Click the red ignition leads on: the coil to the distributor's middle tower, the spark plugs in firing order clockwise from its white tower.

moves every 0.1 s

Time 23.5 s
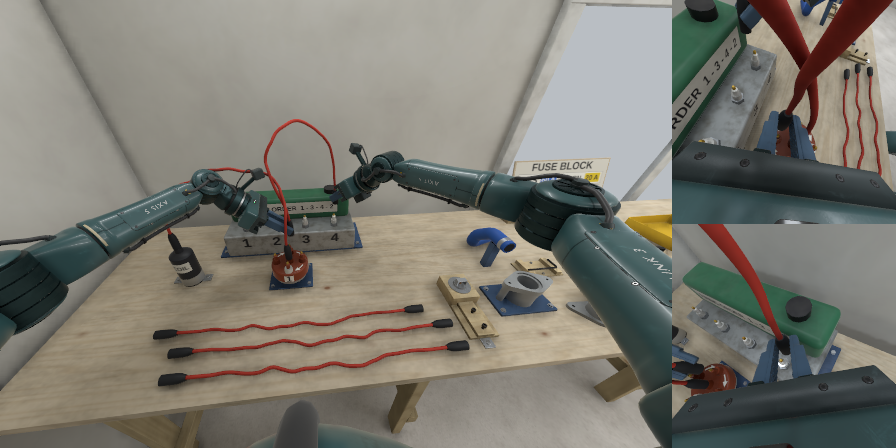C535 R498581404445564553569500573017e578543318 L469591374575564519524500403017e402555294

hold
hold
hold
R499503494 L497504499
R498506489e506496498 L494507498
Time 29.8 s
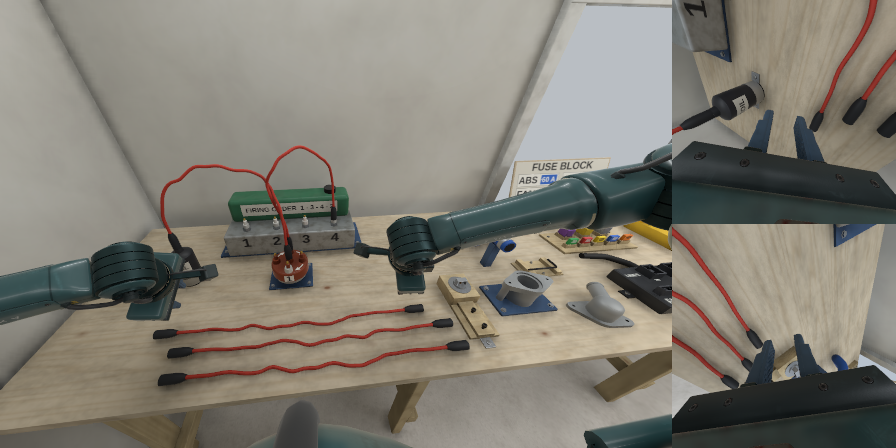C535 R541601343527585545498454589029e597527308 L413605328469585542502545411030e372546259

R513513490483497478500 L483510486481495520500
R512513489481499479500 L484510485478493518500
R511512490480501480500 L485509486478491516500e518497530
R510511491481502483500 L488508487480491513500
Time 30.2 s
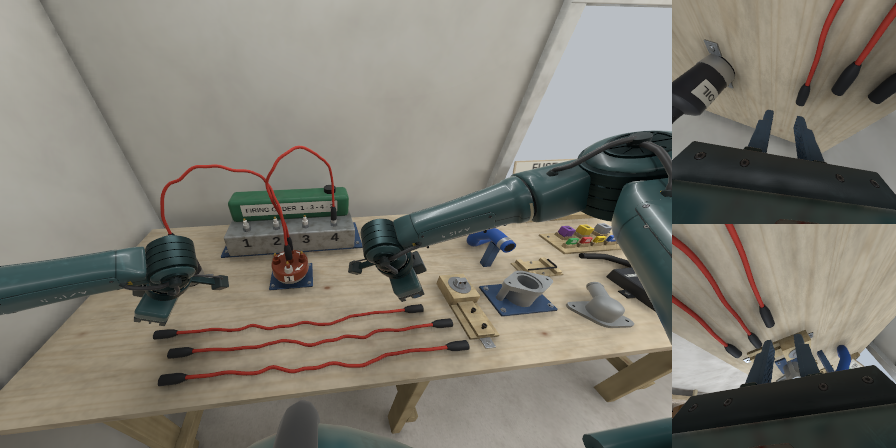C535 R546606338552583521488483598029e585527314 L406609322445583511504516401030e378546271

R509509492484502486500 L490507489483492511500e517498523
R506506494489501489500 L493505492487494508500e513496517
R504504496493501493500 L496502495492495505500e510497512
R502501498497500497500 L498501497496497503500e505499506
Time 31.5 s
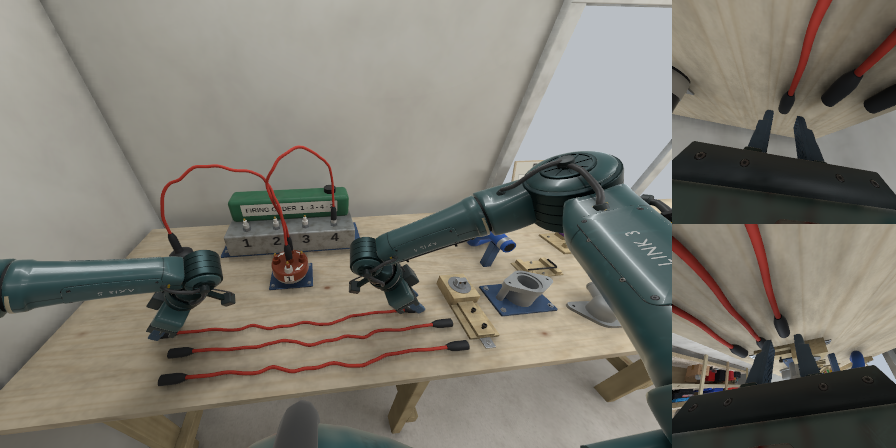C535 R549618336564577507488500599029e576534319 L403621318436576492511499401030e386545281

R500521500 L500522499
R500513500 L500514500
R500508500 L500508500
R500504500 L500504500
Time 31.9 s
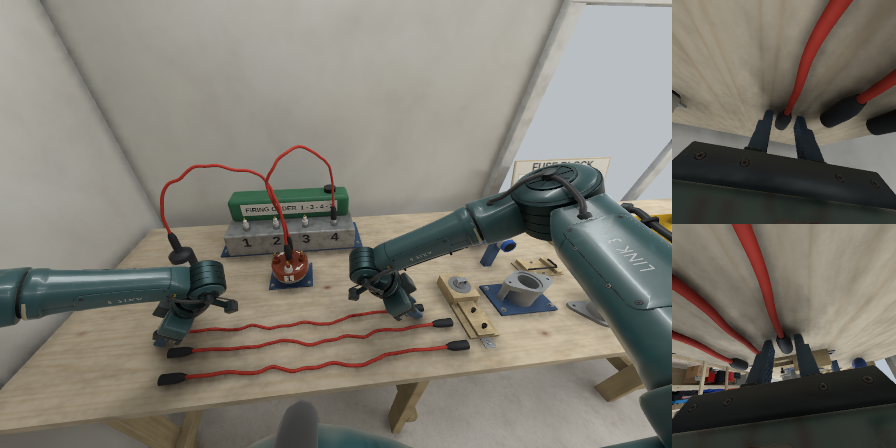C535 R549623336564577508488500599029e574539319 L403626318436576492512500401030e387549282

L500503500
hold
R500501500500500500471 L500503500500500499470
hold
hold
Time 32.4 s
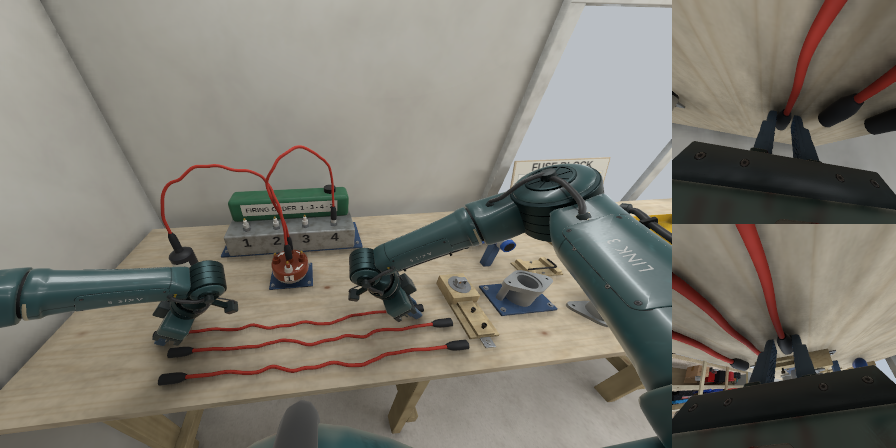C535 R549623336564577508488500599018e574539320 L403626318436576492512499401018e387549282

hold
hold
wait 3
R499497502502500502500 L500500502503501498500
R497491502505500505500 L501495503506501496500
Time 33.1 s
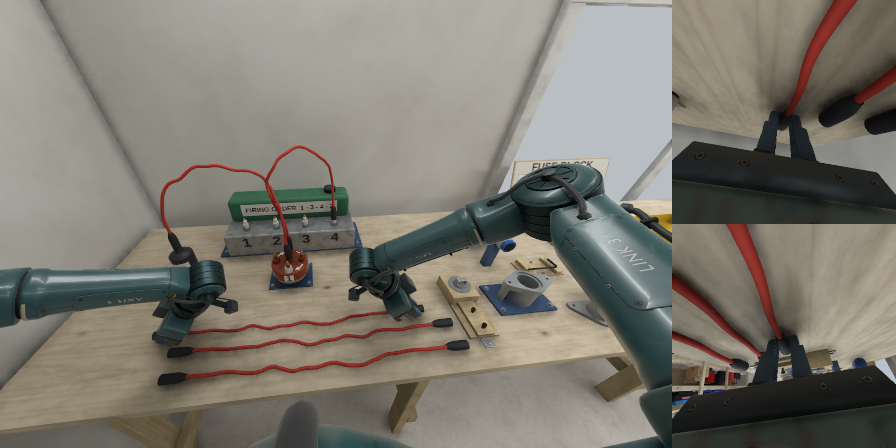C535 R549623336563577508488499599017e575538319 L403626318437577493511500401017e386548281

R496483502509499509500 L502486503511501494500
R494476502513499513500 L503478503514501492500
R492472504517498516500 L504474504518502490500
R490470505519498518500 L506472506520503489500
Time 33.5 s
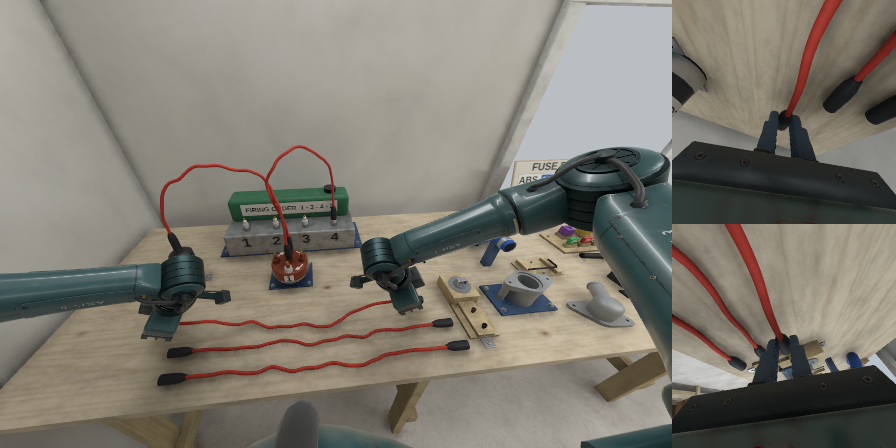C535 R547614337549584524488479597017e585531315 L405618319446583510511519402017e379544273

R485472508519500519500 L508473508521502488500
R480476510518502520500 L511476511520501487500
R473481513516503522500 L516481515519500485500
R468484514512505523500 L520484517517498484500
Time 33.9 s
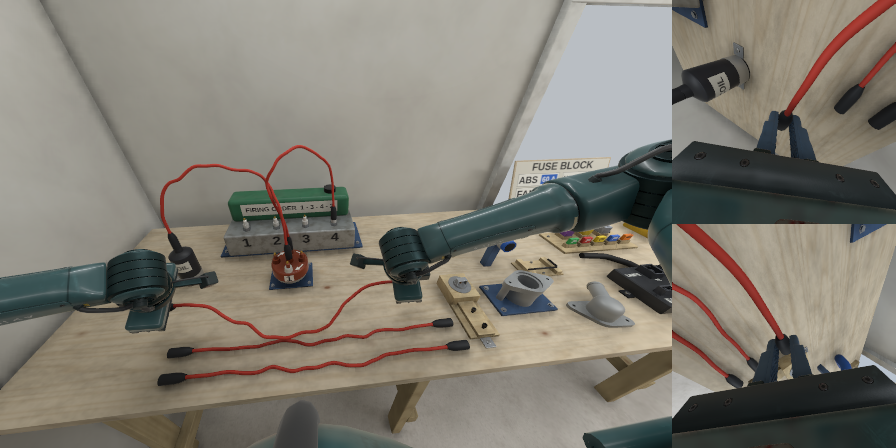C535 R539603342524585547501452588017e594528310 L410607324462585536516544412017e373542261

R464486515508506525500e504502498 L524485520515496482500e497498493
R462486516505507526500 L526487522513495480500e499497498
R460486516502508527500 L528487522510495478500
R459486517499508526500 L528486522507495477500
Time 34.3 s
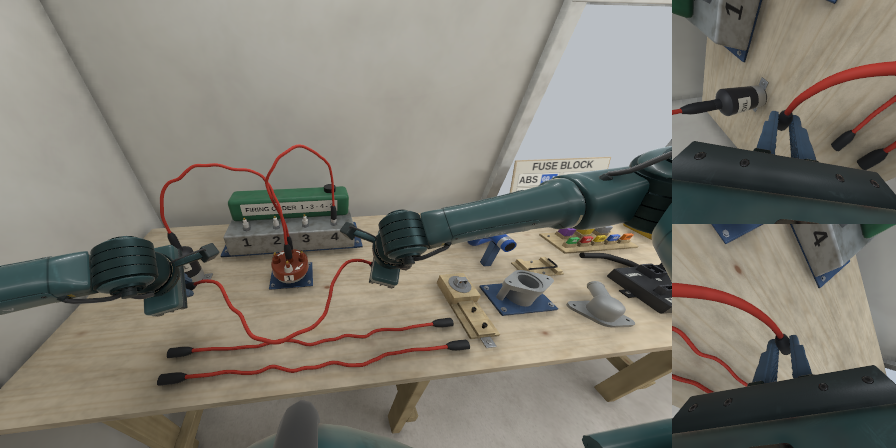C535 R523597348498585553528450582017e595530310 L421601333483585550536553423017e372541260

R458486519495507525500 L529485522504495476500
R458486522493506524500e493505506 L530486522501495476500
R461488528492505522500 L531487521498495476500
R464490536492505520500 L531488521496496476500
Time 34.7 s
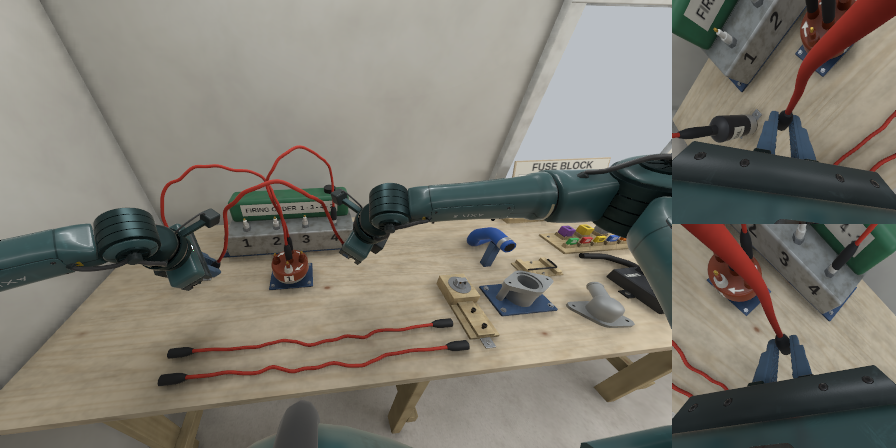C535 R505592357473584546550472582017e592533312 L433595342509585552558538428017e374542264

R467493546493504517500 L531490521496496476500
R468494553496504516500 L531492521496496477500
R470494555500505515500 L529495521499496479500
R471493554503506514500 L528497522502496480500
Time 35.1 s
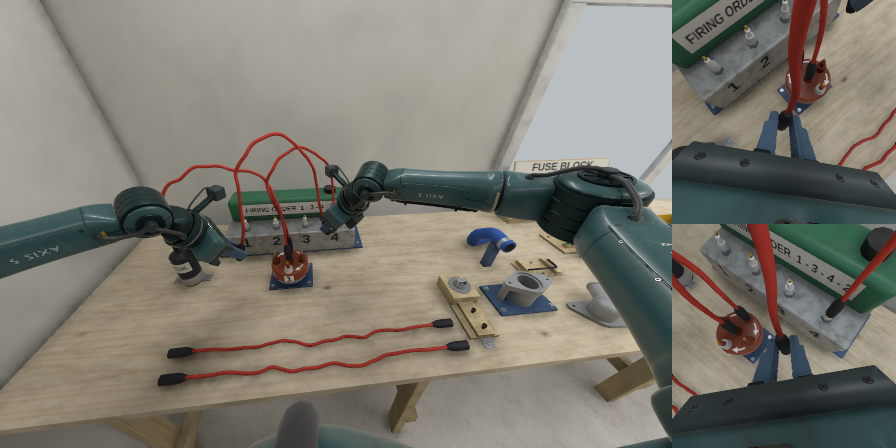C535 R492589378455579542560491579017e581540317 L446592351533581549571513431017e377544270

R472490550505506513500 L527499523505495482500
R473489543505505512500e467508509 L525500524507495485500
R477488532504504509500 L521500521506496490500
R481489523503503506500 L516500518504497494500e510503513
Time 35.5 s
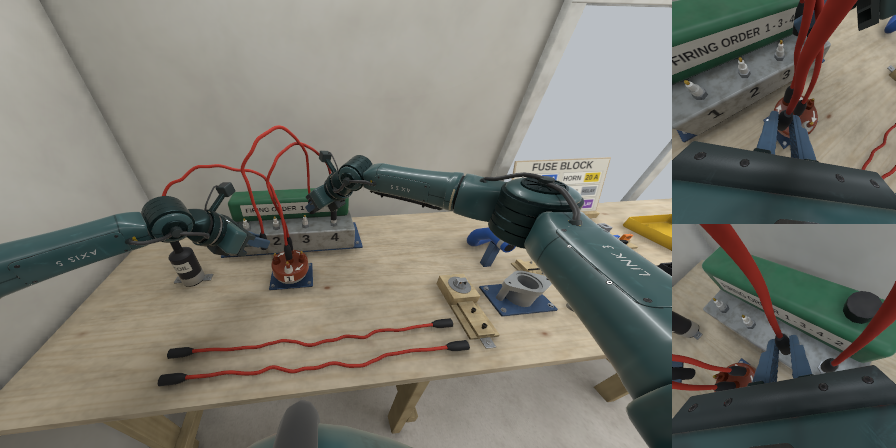C535 R480584396446568550567499574017e568544321 L456591361546568557577502436017e381549275

R487492515502502503500 L511501513502498497500
R491494509501501502500 L507501510502499498500
R494495505 L505500506
R497498503501500501500 L502500503
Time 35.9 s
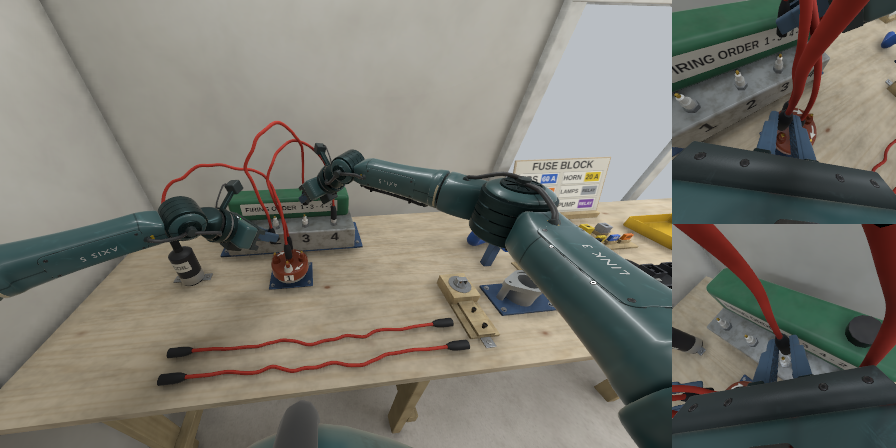C535 R476581401444565552568500573017e562544321 L459591366547564560578500438017e384549278

L501500501500500500500
R500500500
hold
hold
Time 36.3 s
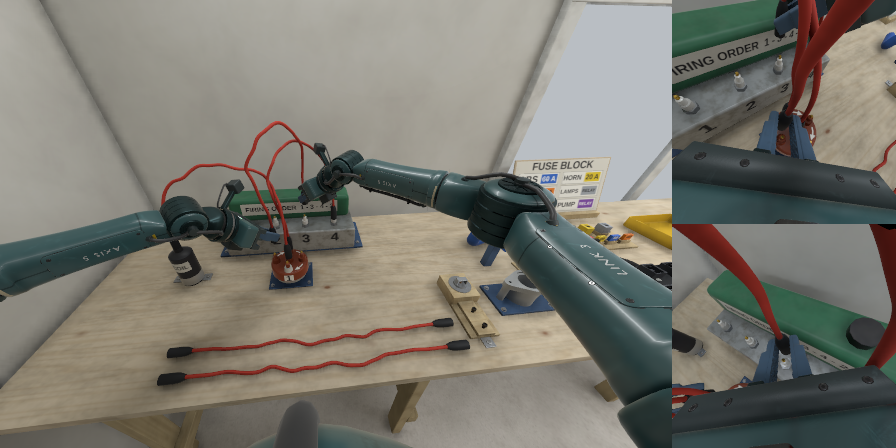C535 R476580401444564553568500573017e561544321 L460591366547564560579500438017e384550278

hold
hold
R500503496 L500503495
R500506492 L500506491
R501510491 L500509491
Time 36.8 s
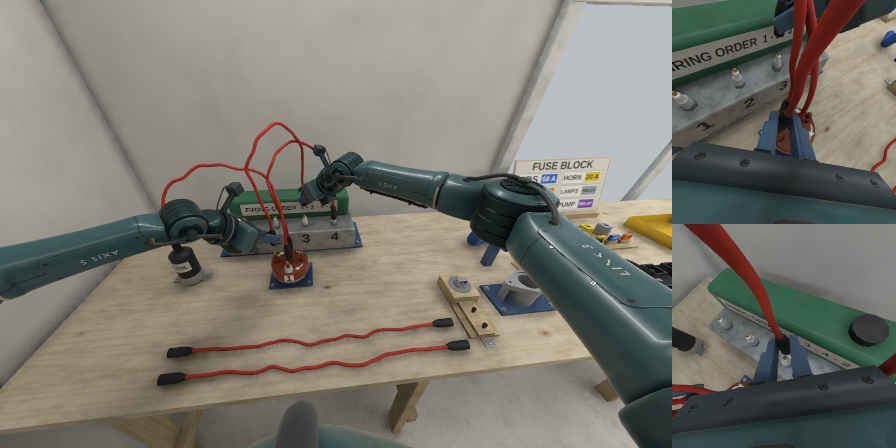C535 R476582400444564553568500573017e563544321 L460592364547564560578500438017e383550277

R500511493 L500511494
R500512496 L500512497
R500511499 L500511499
R500511500 L500511500
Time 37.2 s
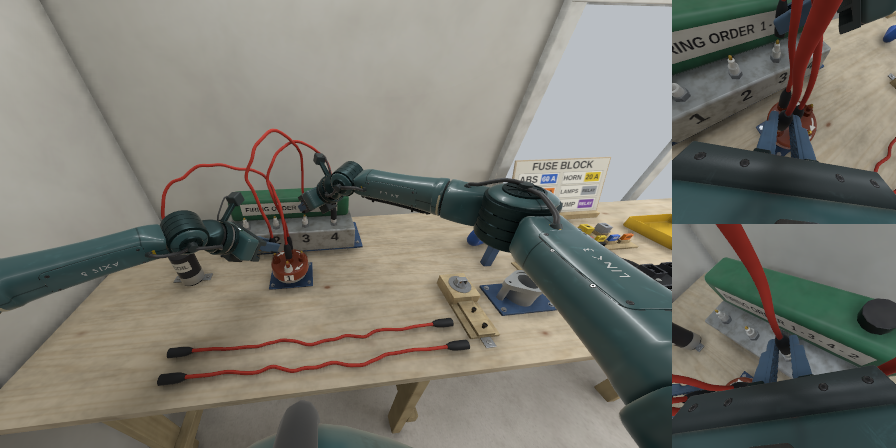C535 R476586398444564553568500573017e564546321 L460597362547564560578500438017e382552276

R500511500 L500510500
R500510500 L500510500
R500509500 L500510500
R500512499499500499500 L500511500499500500500
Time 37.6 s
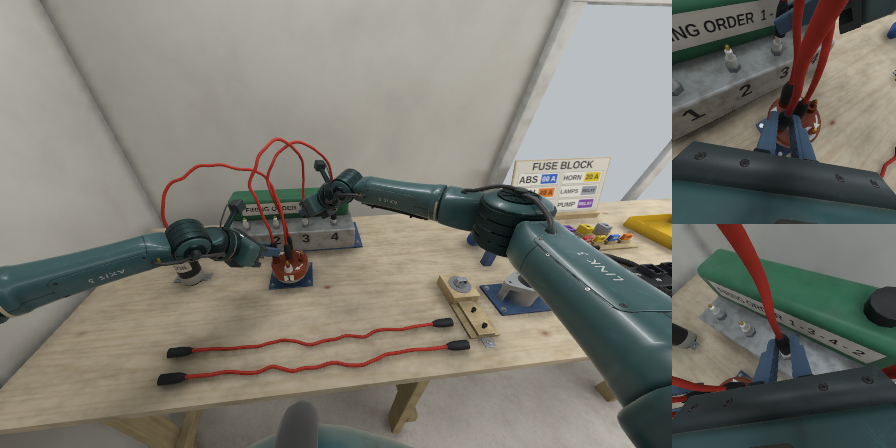C535 R476590398444564553568500573017e564548321 L460601363547564560579500438017e383554276

R501516499498500498500 L500514499498500501500
R502520499497500497500 L500518499497500502500
R503523499496500496500 L499521499496500502500
R504525498495500495500 L499524498495500503500
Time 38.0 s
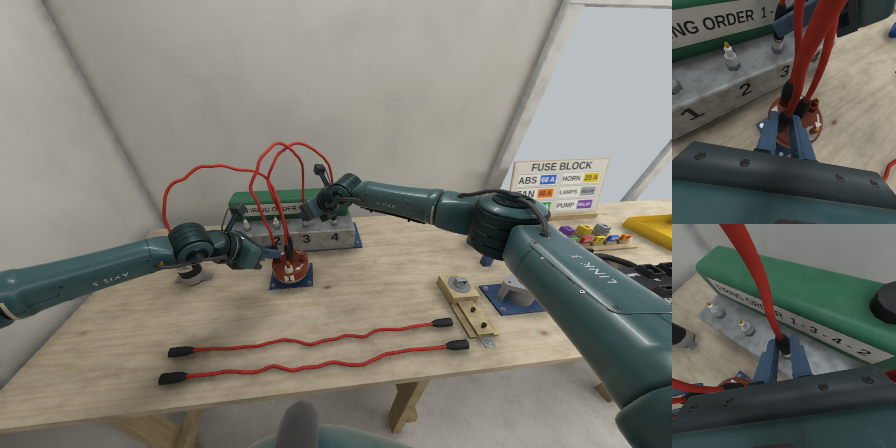C535 R475592399444563553568500573017e562550322 L459602364547564561578501438017e383556278

R504530498494500494500 L499528498494500503500
R504534498 L499532498493500504500
R505538497493501494500 L499535498492500504500
hold
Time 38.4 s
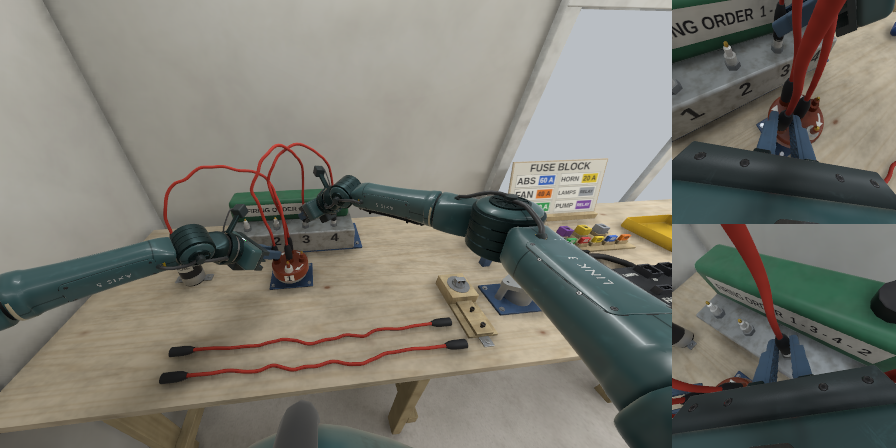C535 R475593400444563554568499573017e562551323 L459603364546564561578502438017e383556279

R505538497492500493500
hold
hold
R504525498494500495500 L499523498494500502500
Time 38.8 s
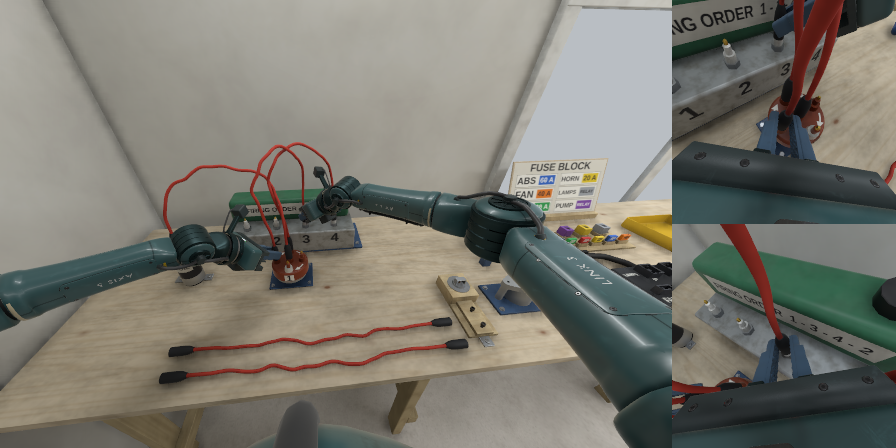C535 R475594400444564553568499573017e561551323 L459604364547564561578502438017e383556279

R504516498495500496500 L500515498495500501500e501498501
R503509499497500497500 L500508499496500500500
R503502499498500498500 L500503499498500500500
R503499499499500499500 L501499499
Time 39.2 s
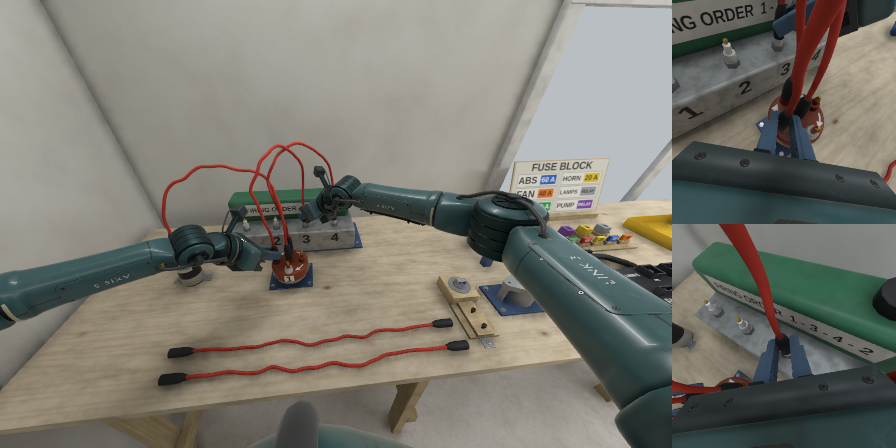C535 R475594398444564553568500573017e563550321 L460604363547564561578501438017e383556277

R503497500 L501497499499500500500
hold
L501497499500500499500
hold
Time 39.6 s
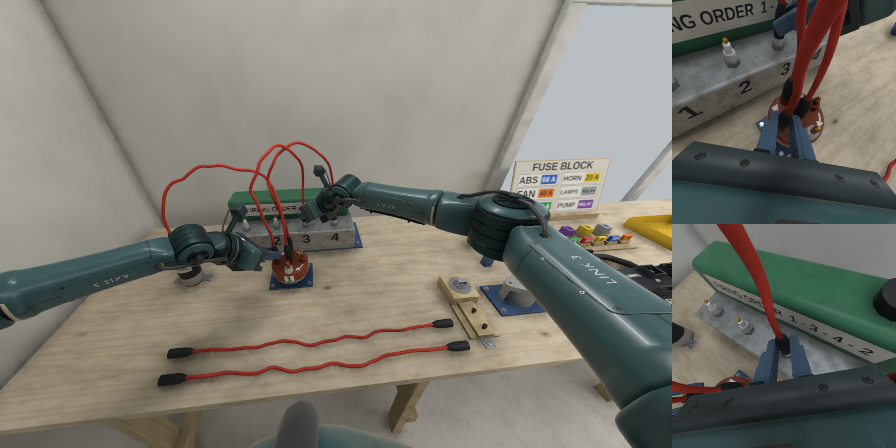C535 R475594398444565552568500573017e563550321 L460604362547565560579500438017e383556276

hold
R502497499500501500510 L501498499500500499510
R502498499500501500507 L501498499500500499507
R501501499 L500500499
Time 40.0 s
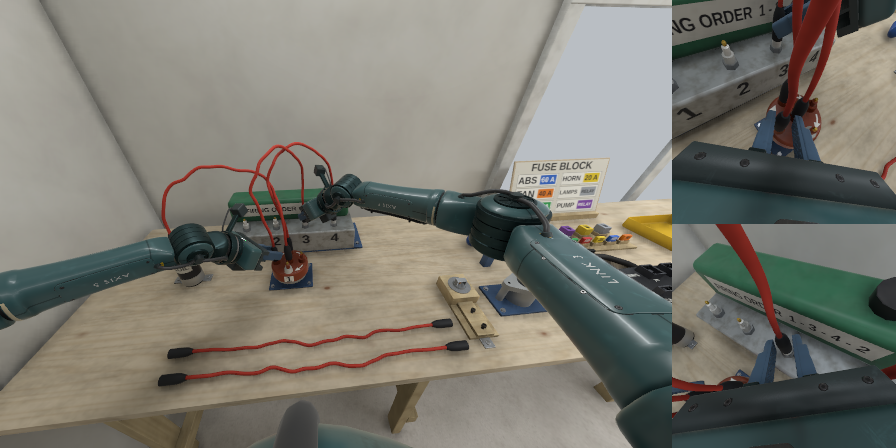C535 R476593398444564552569500573024e563550321 L460603362548564560578500438024e383556277

R501503500
R502500498 L497500498
R506497495 L496495496
R511496490 L494492492
